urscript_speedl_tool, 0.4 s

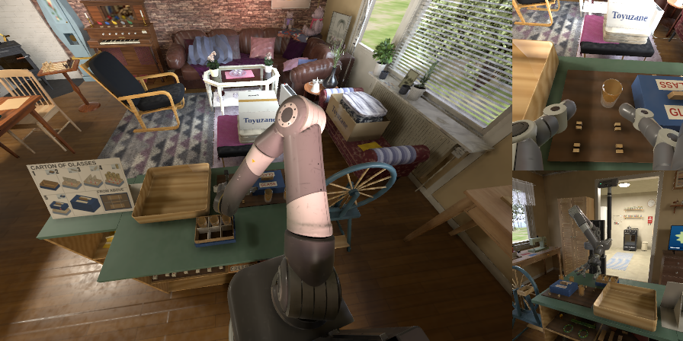R -128 772 573, -8 63 77, 99 -2 11, 61, tips 0 -43 175, 30 124 158, 0 41 178, -30 124 157. Base. Camera 915, 0 75 66, 100 0 0

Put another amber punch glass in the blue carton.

speedl(in_tool([0.027, 0.027, 0.037, -0.52, -0.02, 0.43]), a=5)
rq_move(152)
set_thumb([0.000, 0.000, 0.000])
set_index([0.000, 0.000, 0.000])
set_middle([0.000, 0.000, 0.000])
set_ring([0.000, 0.000, 0.000])
set_base([0.000, 0.000, 0.000])
